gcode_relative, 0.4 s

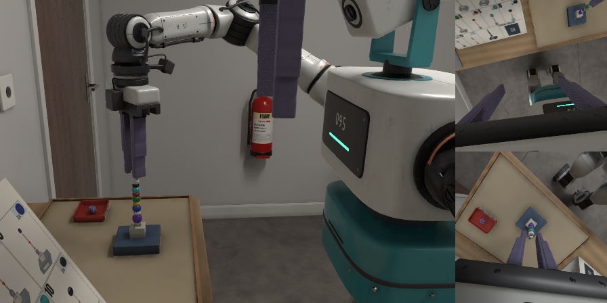R 498 -150 177, 0 0 -100, -59 80 0, 23. L 277 126 371, 0 0 -100, 0 -100 0, 128. Base. Camera 361 628 453, -5 -95 -29, -100 5 2

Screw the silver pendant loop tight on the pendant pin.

T1 G91 G1 X0.2 Y-0.2 Z0.4 A-0.1 B-0.1 C47.9 S22.7
